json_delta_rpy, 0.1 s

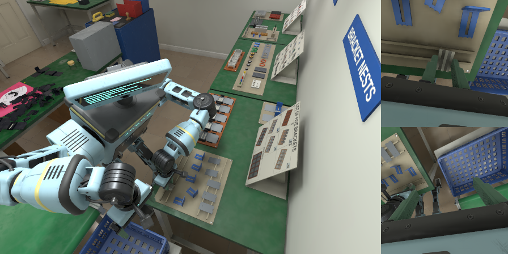R 469 -312 310, 0 0 -100, 0 -100 0, 110. L 381 -93 51, -1 0 -100, 8 -100 0, 28. Base. Camera 729 -397 923, -39 56 -73, 84 54 -3

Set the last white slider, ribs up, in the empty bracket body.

{"left": {"position": {"x": -1.4, "y": 18.6, "z": -0.1}, "rotation": {"roll": 0.3, "pitch": 0.6, "yaw": -4.0}, "grip": 0.23}}
